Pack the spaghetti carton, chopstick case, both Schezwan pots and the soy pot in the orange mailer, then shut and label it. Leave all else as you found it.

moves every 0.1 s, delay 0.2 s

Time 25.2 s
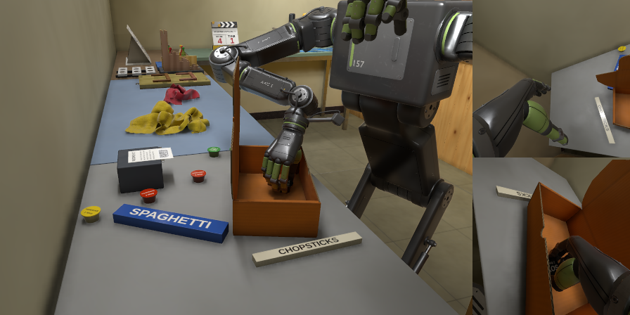C524 R531614449500600500446500416028t515524624i521566625m504567625r488561622l473563609e492550524 L546514374500600500578500563096t515512623i521394624m504394625r487393622l472396602e630504373

hold
Rt500506499i500497500m500498499
Rt500501500i500499500m500499500
Rt500498500i500502500m500502500r500502500l500502500
Rt500496500i500504500m500504500r500505500l500505500
Rt500491500i500510500m500511500r500510500l500511500
Rt500483500i500518500m500517500r500523500l498523500
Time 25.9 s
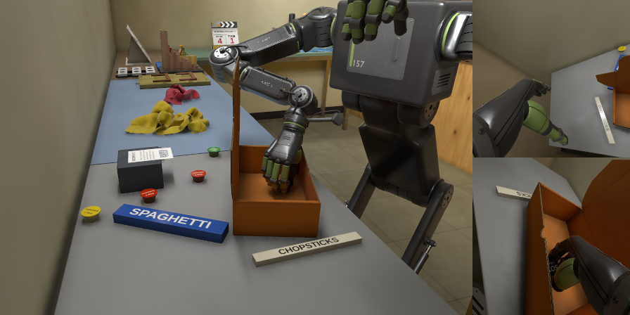C524 R531614449500600500446500416031t515522624i521568625m504568625r488562622l473564609e492550524 L546514374500600500578500563096t515512623i521394624m504394625r487393622l472396602e630504373

Rt500488500m500515500l499520500
Rr500513500l501513499
Rr500505500
Rr500502500
hold
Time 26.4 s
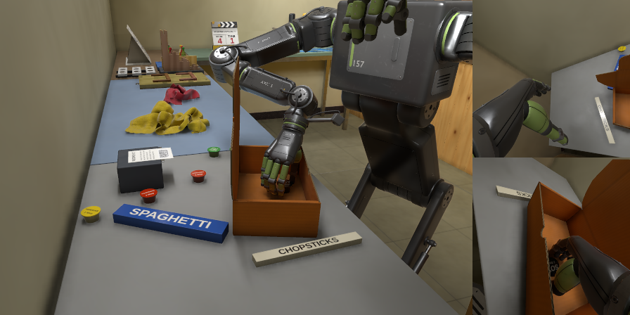C524 R531614449500600500446500416064t514507624i521586625m504586625r488587622l473589609e492550524 L546514374500600500578500563096t515512623i521394624m504394625r487393622l472396602e630504373

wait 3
R501496501
R500489501
R500478503501500499500
R501464505502500498500
R502454509503499497500e492470503
R502451516506498495500e491463508
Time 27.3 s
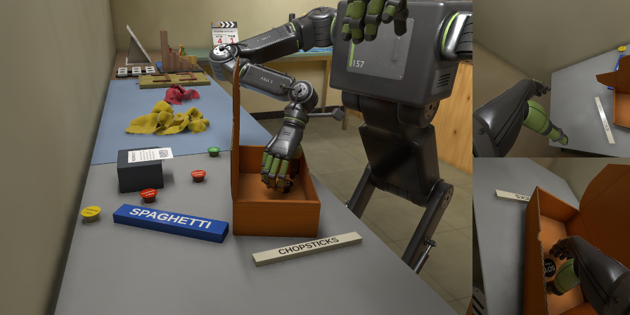C524 R531610449500600500446500416064t514507624i521586625m504586625r488587622l473589609e491548524 L546514373500600500578500563096t515512623i521394624m504394625r487393622l472396602e630504373

R502452522509498492500
R502453526511498490500
R500455530512497490500
R499458533512496490500
R497460535511496490500
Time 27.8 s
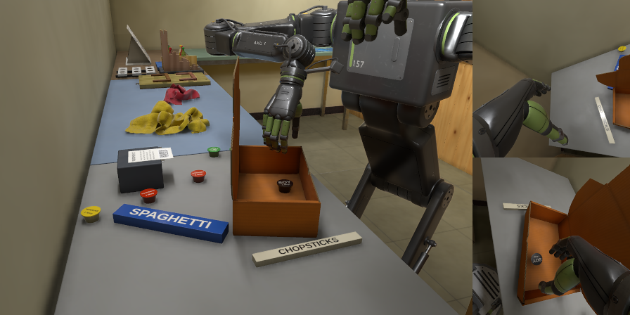C524 R532584458511599513450517415064t514507624i521586625m504587625r488587622l473589609e487530530 L546514373500600500578500563096t515512623i521394624m504394625r487393622l472396602e630505373

R494461536510496491500
R490462536509495492500
R486464536506495494500
R480466535503495496500
R473469534499495499500e514495547
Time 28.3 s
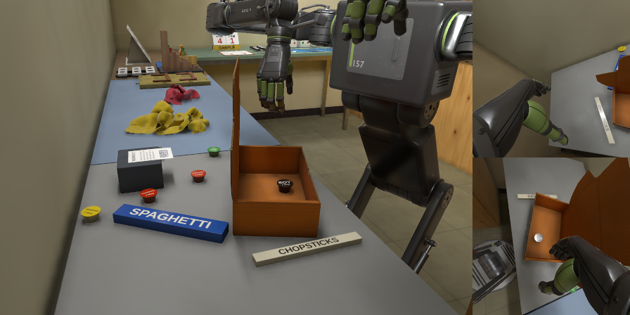C524 R530563477525591532461540417064t514507624i521586625m504587625r488587622l473589609e488519548 L546514374500600500578500563096t515512623i521394624m504394625r487393622l472396602e630504373

R466473530495494502500e517499547
R460479525492493504500e519504544
R455489517490492504500
R453501506489489504500
R454513496490487504500
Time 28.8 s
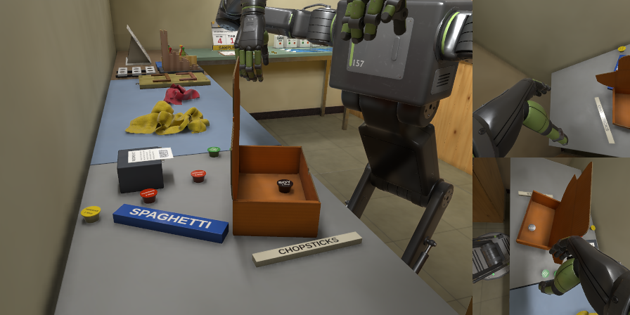C524 R514548494521593530470536412064t514507624i521586625m504587625r488587622l473589609e496517572 L546514374500600500578500563096t515512623i521394624m504394625r487393622l472396602e630504373

R458523487492486504500
R464530481494485503500
R470535477495484502500
R475537475495484502500
R479539474495483502500
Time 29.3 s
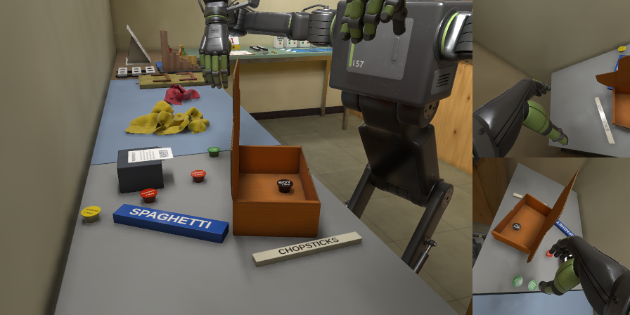C524 R489556491510598518491519402064t514507624i521586625m504587625r488587622l473589609e499523577 L546514374501600500578500563096t515512623i521394624m504394625r487393622l472396602e630504373

R483540473494482502500
R487541473493482502500e490514475
R490543474493482502500
R492544476493483502500
R495546480493485501500
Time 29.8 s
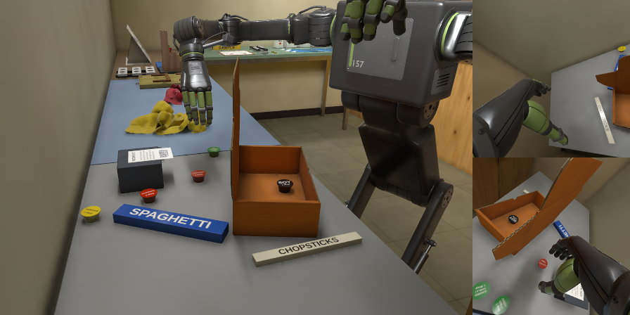C524 R477579477503599511522510403064t514507624i521586625m504587625r488587622l473589609e493531565 L546514374501600500578500563096t515512623i521394624m504394625r487393622l472396602e630504373

R497545485494488501500
R499540490496492501500
R500530495498496501500
R500518499
hold
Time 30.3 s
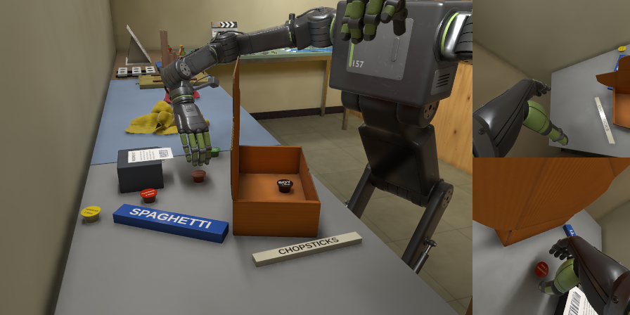C524 R474603466500600501545500411064t514507624i521586625m504587625r488587622l473589609e491543553 L546514374501600500578500563096t515512623i521394624m504394625r487393622l472396602e630504373

hold
hold
R501499500
hold
hold
R502499500
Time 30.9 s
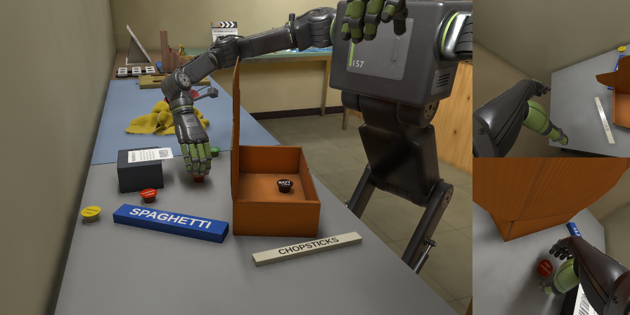C524 R474608466500600500546500411064t514507624i521586625m504587625r488587622l473589609e491545552 L546514374500600500578500563096t515512623i521394624m504394625r487393622l472396602e630504373

hold
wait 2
R500506500t501505500i500495500m500495500r500496500l500495500
R500512500
R500515501t500505500i500495500m500495500r500495500l500496500e500504495
R500514501t500505500i500495500m500495500r500495500l500496500
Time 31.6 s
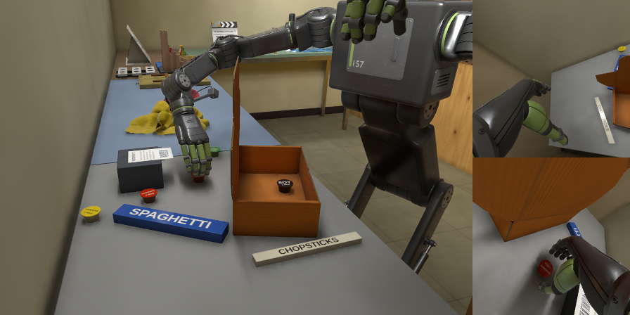C524 R474610466500600500546500411060t515509624i521584625m504584625r488585622l473585609e491547551 L546514374500600500578500563096t515512623i521394624m504394625r487393622l472396602e630504373

R500508500i500495500m500495500r500495500l500496500
Rt500504500i500495500m500495500r500495500l500496500
Rt500504500i500495500m500495500r500495500l500496500
Rt500504500i500495500m500495500r500495500l500496500
Rt500504500i500495500m500495500r500494500l500496500
